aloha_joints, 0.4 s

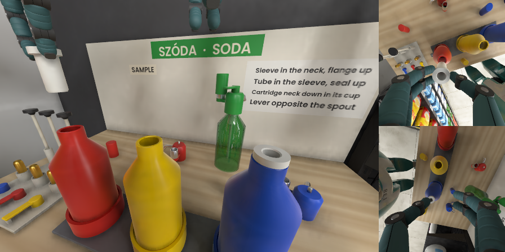R joints 137 48 -96 103 128 -78 75, 376 -22 367, 0 1 -100, 100 -1 0, 44, tips 0 -31 146, 12 30 147, -12 30 147. L joints 135 71 -109 110 -59 79 -75, 414 196 333, -1 0 -100, -65 -76 0, 26, tips 0 22 145, 12 -21 146, -12 -21 146. Torso joints 472. Base. Camera 200 -2 301, 93 -1 -37, -1 -100 0
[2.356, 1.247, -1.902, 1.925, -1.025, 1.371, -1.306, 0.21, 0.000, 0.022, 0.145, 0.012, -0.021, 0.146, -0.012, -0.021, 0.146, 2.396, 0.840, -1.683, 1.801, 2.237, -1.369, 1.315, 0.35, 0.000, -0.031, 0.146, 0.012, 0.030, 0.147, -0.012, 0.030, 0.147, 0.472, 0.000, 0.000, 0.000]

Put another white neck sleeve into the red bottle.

[2.355, 1.248, -1.903, 1.924, -1.025, 1.373, -1.308, 0.09, 0.000, 0.015, 0.142, 0.012, -0.015, 0.144, -0.012, -0.014, 0.144, 2.397, 0.837, -1.683, 1.799, 2.237, -1.369, 1.316, 0.35, 0.000, -0.031, 0.146, 0.012, 0.030, 0.147, -0.012, 0.030, 0.147, 0.472, 0.003, -0.015, 0.059]
